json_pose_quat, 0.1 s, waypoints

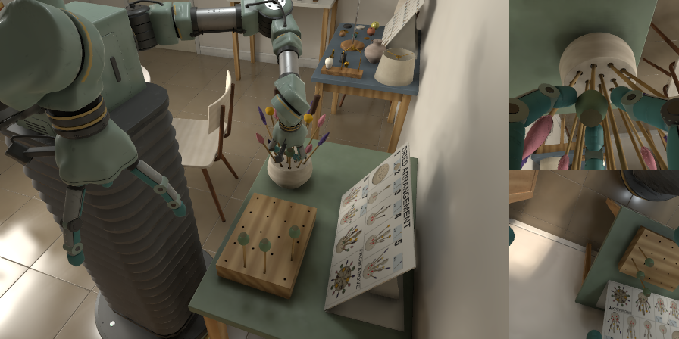R 431 -282 498, 0 0 -100, 0 100 0, 142, tips 0 -82 147, 71 41 147, -71 41 147. L 467 281 216, -14 38 -91, -83 -55 -11, 35, tips 0 25 147, 23 -13 147, -22 -13 147. Base. Camera 761 -485 862, -36 66 -66, 89 45 -4
{"right": {"position": [0.431, -0.282, 0.498], "rotation": [0.002, -0.001, -1.000, 0.000], "gripper": 0.142, "thumb": [0.000, -0.082, 0.147], "index": [0.071, 0.041, 0.147], "middle": [-0.071, 0.041, 0.147]}, "left": {"position": [0.467, 0.281, 0.216], "rotation": [0.142, -0.867, 0.453, 0.154], "gripper": 0.035, "thumb": [0.000, 0.025, 0.147], "index": [0.023, -0.013, 0.147], "middle": [-0.022, -0.013, 0.147]}, "base": [0.000, 0.000, 0.000]}

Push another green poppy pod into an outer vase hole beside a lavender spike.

{"right": {"position": [0.431, -0.283, 0.498], "rotation": [0.001, -0.001, -1.000, 0.000]}, "left": {"position": [0.467, 0.278, 0.222], "rotation": [0.142, -0.867, 0.453, 0.152], "gripper": 0.039, "thumb": [0.000, 0.029, 0.147], "index": [0.025, -0.015, 0.147], "middle": [-0.025, -0.015, 0.147]}}
